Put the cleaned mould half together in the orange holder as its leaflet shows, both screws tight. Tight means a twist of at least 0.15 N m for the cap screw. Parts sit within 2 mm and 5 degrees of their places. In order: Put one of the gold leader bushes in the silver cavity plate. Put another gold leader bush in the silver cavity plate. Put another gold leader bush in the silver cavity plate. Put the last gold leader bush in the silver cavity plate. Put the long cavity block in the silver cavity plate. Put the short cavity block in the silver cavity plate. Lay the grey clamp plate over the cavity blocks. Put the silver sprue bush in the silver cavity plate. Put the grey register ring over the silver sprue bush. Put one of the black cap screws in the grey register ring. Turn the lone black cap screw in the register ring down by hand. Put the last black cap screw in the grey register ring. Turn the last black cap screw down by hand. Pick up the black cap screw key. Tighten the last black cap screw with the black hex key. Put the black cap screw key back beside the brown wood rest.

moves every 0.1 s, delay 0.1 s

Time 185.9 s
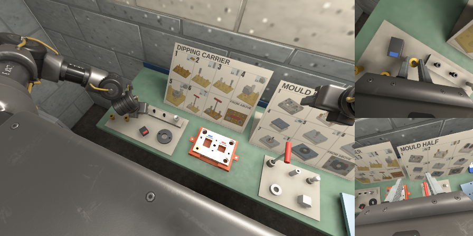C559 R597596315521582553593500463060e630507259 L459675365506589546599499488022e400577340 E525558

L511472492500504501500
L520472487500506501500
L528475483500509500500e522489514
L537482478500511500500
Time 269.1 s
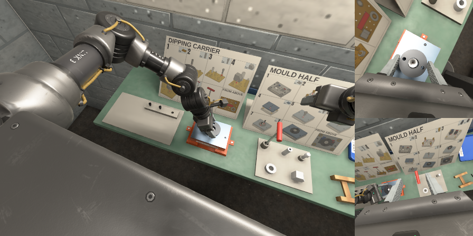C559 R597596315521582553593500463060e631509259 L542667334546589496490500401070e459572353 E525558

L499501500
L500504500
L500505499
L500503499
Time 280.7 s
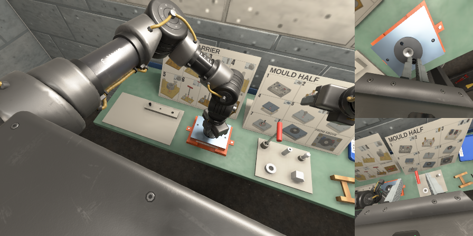C559 R597596315521582553593500463060e631509259 L538669329500600500530500405011e493560343 E525558

L499501500500554500500
L499501500500554500500e500500500
L499501500500554500500e500502500
L499501500499555500500e497502501
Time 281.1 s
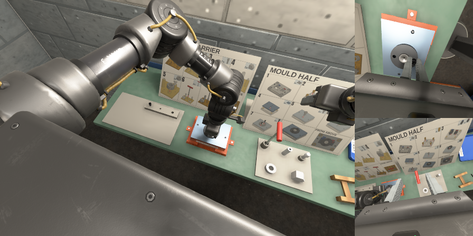C559 R597596315521582553593500463060e631509259 L538668329500600500453500412011e493560343 E525558

L499501500499554500500e500502500
L499501500500555500500e500500500
L499501500500552500510
L499501500500532500508
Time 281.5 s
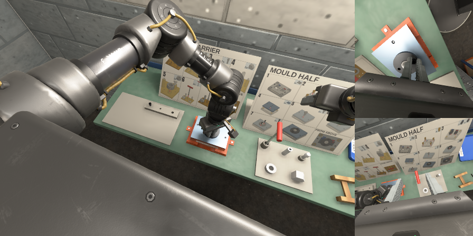C559 R597595315521582553593500463060e631508259 L538668329500600500404500473011e493560343 E525558

L499501500500512500500
hold
L500499500500496500500
L500499500500477500500
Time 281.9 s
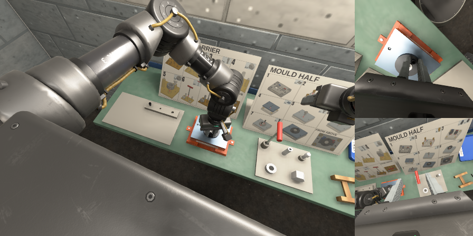C559 R597595315521582553593500463060e631508258 L538669329500600500400500492019e494559343 E525558

L500500500500457500500
L500500500500447500500
L500500500500445501500
L500500500500445501500
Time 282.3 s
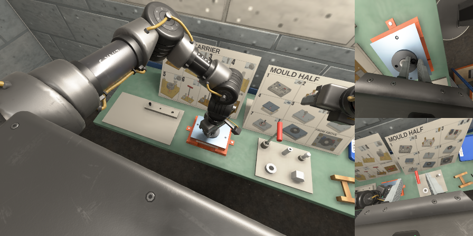C559 R597595315521582553593500463060e631508259 L538668329500600500423500436019e491563344 E525558

L500500500500445500500
L500500500500446500500
L500500500500446500500
L500500499500445500500
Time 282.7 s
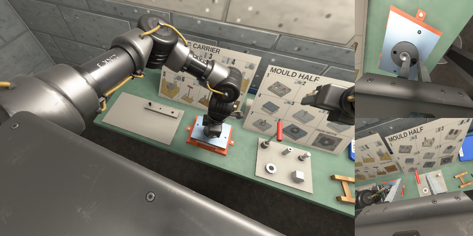C559 R597595315521582553593500463060e631508259 L538668329500600499493499400019e488569344 E525558

L500500500500445501500
L500500500500446501500e499508498
L500500499501445501500e500501499
L500499500501445500500e500500500
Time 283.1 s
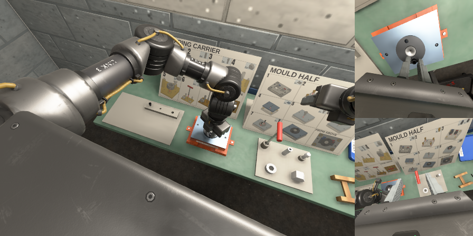C559 R597596315521582553593500463060e631509259 L538669329500600499567499426019e486575344 E525558

L500500500500445500500e501499500
L500500500500445500500e502497500
L500499500500445500500e501499500
L500499500500446500500e500500500
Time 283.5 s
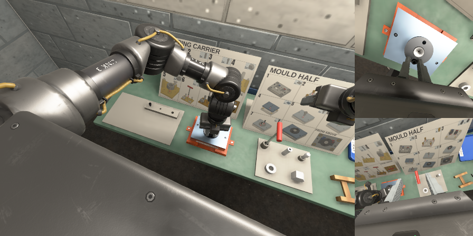C559 R597596315521582553593500463060e631509259 L538669329500600500600500498019e486574344 E525558

L500500500500446501500e501501499
L500500499500445501500e502500499
L500500499500445500500e499501500
L500499500500445500500e499499501
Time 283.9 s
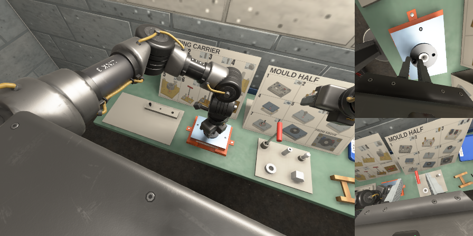C559 R597596315521582553593500463060e631509259 L538669329500600500571500570019e486575344 E525558

L499500500500445500500e500501500
L500500500500446500500e500500500
L500500500500446500500e500500500
L500500500500446500500e502498500
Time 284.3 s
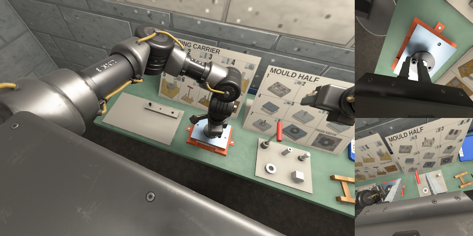C559 R597596315521582553593500463060e631509259 L538669329500600500499500600019e486575344 E525558

L500499500500448500500
L500499500500468500500e499502500
L499500500499488500500
hold
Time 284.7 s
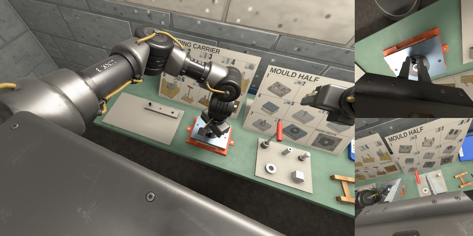C559 R597596315521582553593500463060e631509259 L538668329500600500443500582019e485575344 E525558

L500500500500500500480
hold
hold
hold
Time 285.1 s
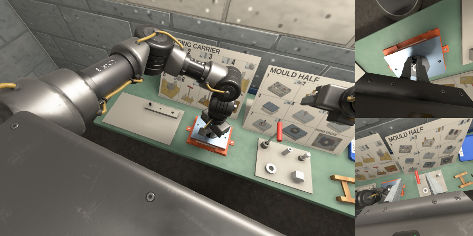C559 R597596315521582553593500463060e631509259 L538668329500600499443501582012e485575344 E525558

hold
hold
L499500500500523500500
L500501500500545500500
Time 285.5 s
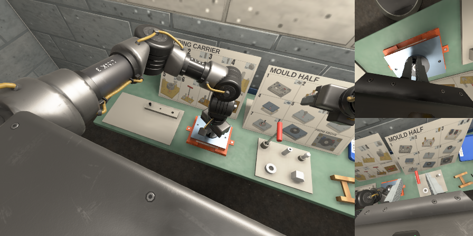C559 R597596315521582553593500463060e631509259 L538668329500600499446500584010e485575344 E525558

L500501500500554500500e508485500
L500501500500554500500
L500501500500555500500
L500501500500554500500
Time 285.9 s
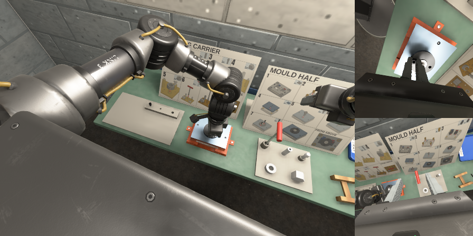C559 R597596315521582553593500463060e632509259 L539668329500600499521501598010e488569344 E525558

L500501500500554500500e509485498
L500501500500555499500
L500501500500554499500
L499501500500555500500
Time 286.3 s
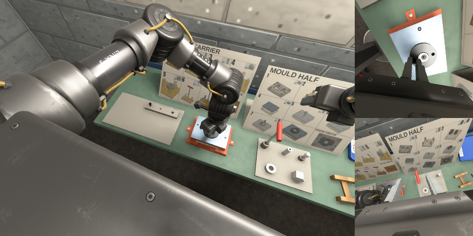C559 R597596315521582553593500463060e631509259 L538669329500600499585500552010e491564344 E525558

L499501500500554500500e505492498
L499501500500554500500e500500500
L499501500500555500500
L499501500500555500500e499500500
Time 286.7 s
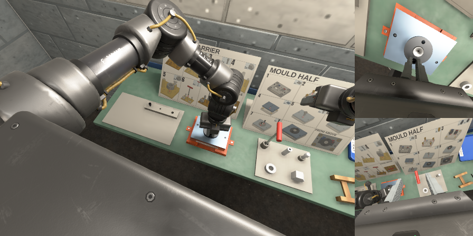C559 R597596315521582553593500463060e631509259 L538668329500600500597500475010e493560343 E525558

L499501499500555500500e499501500
L499501500500555500500e500502500
L499501500500554500500e500502500
L499501500500555499500e498500501
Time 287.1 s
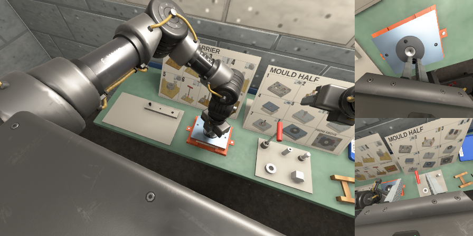C559 R597596315521582553593500463060e631509259 L538668329500600500549500413010e493560343 E525558

L499501500499554499500e498500501
L499501500500554500500e500501500
L499501500500554500500e500502500
L499501500500555500500e497504501
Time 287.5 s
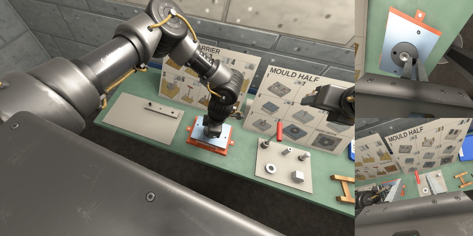C559 R597596315521582553593500463060e631509259 L538668329500600500472500404010e493560343 E525558

L499501500500555500500e500503500
L499501500500555500500e500502500
L499501500500555500500
L499501500500551500510
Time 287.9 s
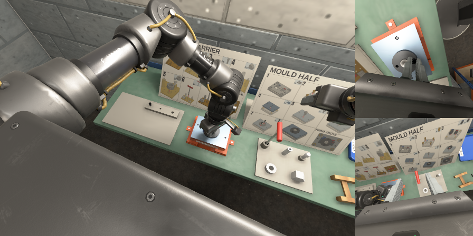C559 R597595315521582553593500463060e631509259 L538668329500600500411500455010e493560343 E525558

L499501500500532500500
hold
hold
L500499500500496500500
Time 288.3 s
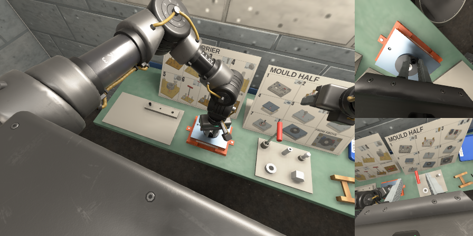C559 R597595315521582553593500463060e631509259 L538669329500600500400500492020e495557342 E525558

L500499500500478500500
L500500500500457500500
L500500500500447500500
L500500500500445500500
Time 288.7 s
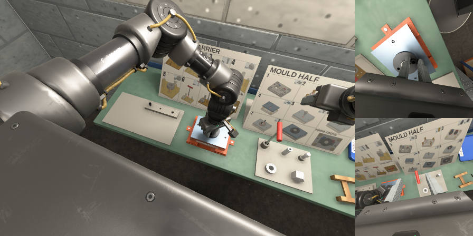C559 R597595315521582553593500463060e631508259 L538669329500600500412500452020e493560343 E525558

L500500500500445501500
L500500500500446501500
L500500500500446500500
L500500500500445500500
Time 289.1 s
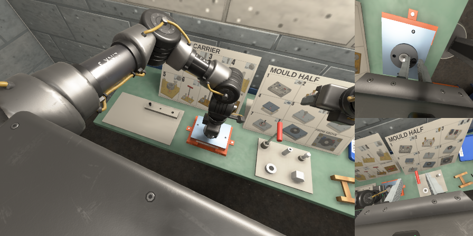C559 R597595315521582553593500463060e631508259 L538668329500600499474499403020e489566344 E525558

L500500500500446500500
L500500500500445501500
L499501500500445501500
L500500500501445501500e498505499
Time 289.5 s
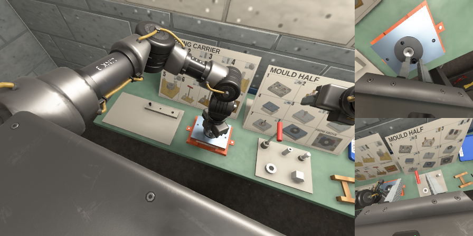C559 R597595315521582553593500463060e631508259 L538668329500600499551499414020e486573344 E525558

L500500500501445500500e499500500
L501500499500446500500e501498500
L500500499500445500500e500501500
L500499500500446501500e501497500
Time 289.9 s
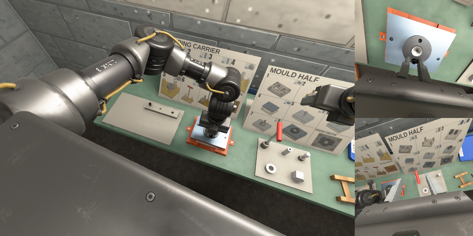C559 R597596315521582553593500463060e631509259 L538669329500600499597500477020e485575344 E525558

L500500500500445501500
L500500500500446500500e501499500
L499500500500446500500
L500499500500446500500e501498500
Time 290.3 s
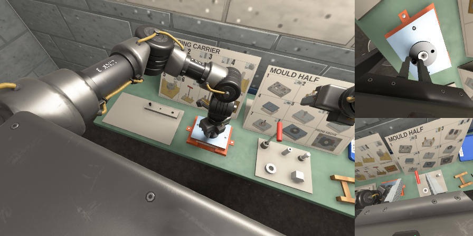C559 R597596315521582553593500463060e631509259 L538669329500600500584500555020e486575344 E525558

L500500500500445500500e500500500
L500500500500445500500e501498500
L499500500500446501500
L500500500500446501500e500499500
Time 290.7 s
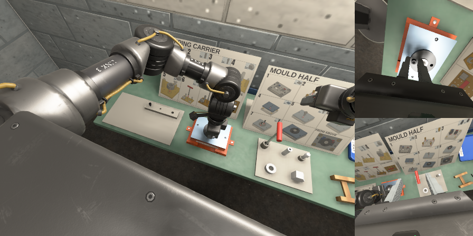C559 R597596315521582553593500463060e631509259 L538669329500600500518500598020e485575344 E525558

L500501499500446500500e500500500
L500499500500449500500e501496501
L500499500500468500500
L500500500500488500500
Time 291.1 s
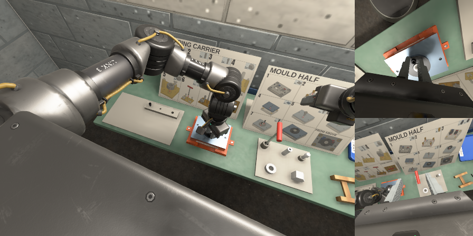C559 R597596315521582553593500463060e631509259 L538669329500600500446500584020e486575344 E525558

hold
L500500500500500500479
hold
hold
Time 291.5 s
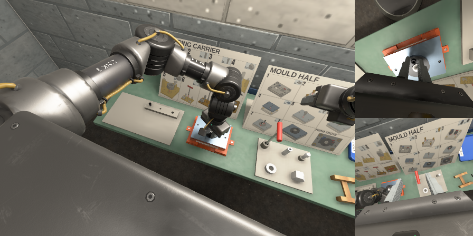C559 R597596315521582553593500463060e631509259 L538669329500600500443500582014e486575344 E525558

hold
hold
hold
L499500500500523500500e502492501
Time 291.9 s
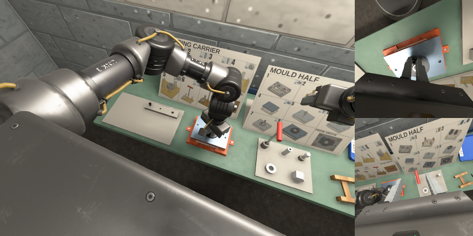C559 R597596315521582553593500463060e631509259 L538669329500600500443500582011e486575344 E525558

L499500500500545500500
L500500500500554500500
L500500500500555500500e507484500
L500500500500554500500
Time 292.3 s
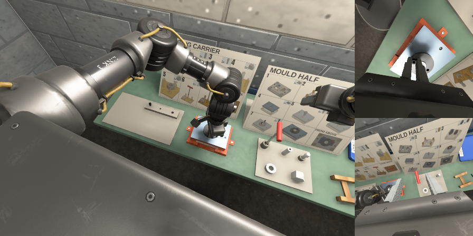C559 R597596315521582553593500463060e631509259 L538669329500600500501500600011e487571344 E525558

L500500500500554500500
L500500500500555500500e509485498
L500500500500555500500
L500500500500554500500
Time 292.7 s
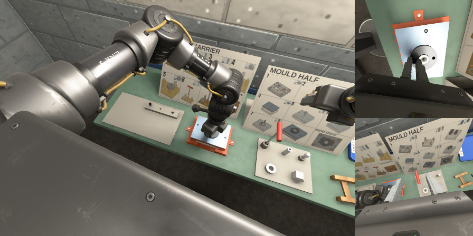C559 R597596315521582553593500463060e631509259 L538669329500600500573500569011e491564344 E525558

L499500500500555500500e503491499
L499500500500555500500e503495499
L499500500500555500500e500499500
L499500500500555500500e497503501
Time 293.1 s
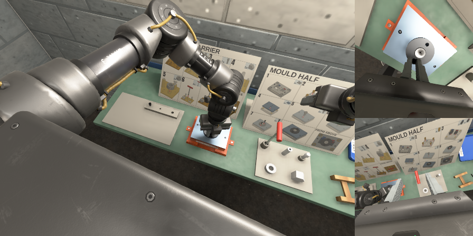C559 R597596315521582553593500463060e631509259 L538669329500600500600500495011e493560343 E525558

L499500500500555500500e497503501
L499500500499554500500e500500500
L499500499499555500500e500500500
L499500499500555499500e501498500
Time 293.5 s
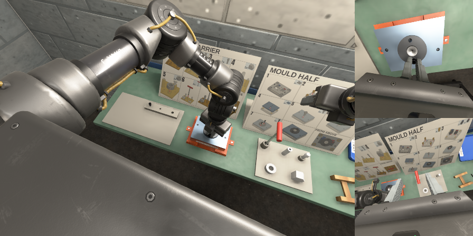C559 R597596315521582553593500463060e631509259 L538669329499600499566500425011e493561343 E525558

L499500500500555499500e498501501
L499500500500555500500e500501500
L499500500500554500500e500501500
L499500500500554500500e500500500
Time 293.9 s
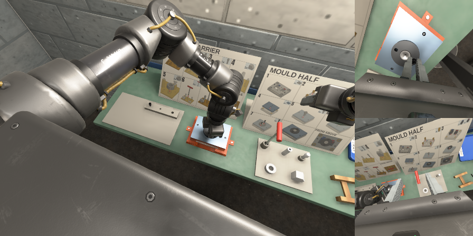C559 R597596315521582553593500463060e631509259 L538669329500600500491500400011e493561343 E525558

L499500500500555500500e500499500
L499500500500555500500e500500500
L499500500500555500500e500500500
L499500500500554500500e500500500
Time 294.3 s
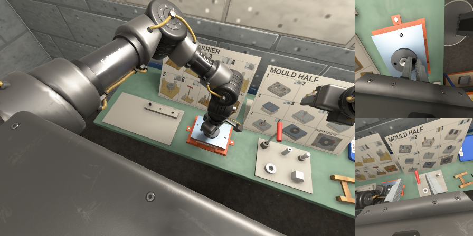C559 R597596315521582553593500463060e631509259 L538669329500600500422500438011e493561343 E525558

L499500500500550500510
L499500500500532500508
L499500500500513500500
hold
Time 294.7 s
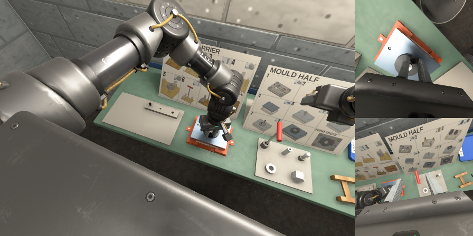C559 R597596315521582553593500463060e631509259 L538669329500600500400500491019e494559343 E525558

L501499500500496500500
L501499500500477500500
L500500500500457500500
L499500500500447500500
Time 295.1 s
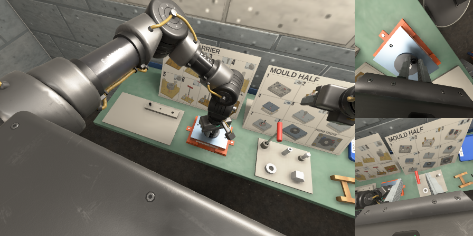C559 R597596315521582553593500463060e631509259 L538669329500600500405500470019e493560343 E525558

L499500500500445500500
L500500500500445500500
L500500500500446500500
L500500499500446501500
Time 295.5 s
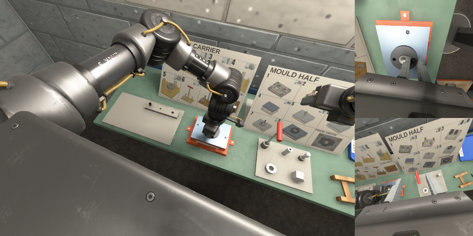C559 R597596315521582553593500463060e631509259 L538669329500600499455499411019e489566344 E525558

L501500500500445501500
L500500500500445500500
L499500500500445500500
L500500500500445500500e498507499
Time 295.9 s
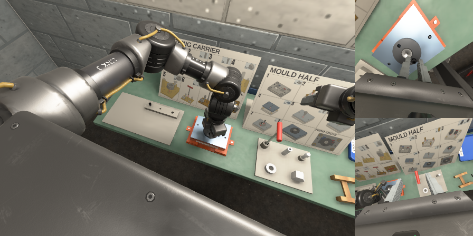C559 R597596315521582553593500463060e631509259 L538669329500600499533499406019e486573344 E525558

L500500500500446501500e501502499
L500500500500446501500e503500499
L500500499500445501500e499501500
L500500499501445500500e501497500
